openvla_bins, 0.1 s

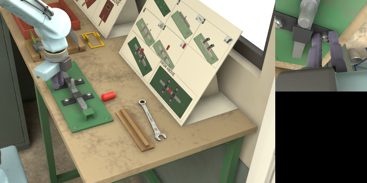R -236 -29 1236, -2 80 61, -51 52 -69, 12. Camera 1667, 2 -80 -60

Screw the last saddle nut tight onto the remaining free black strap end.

129 128 128 127 164 156 0
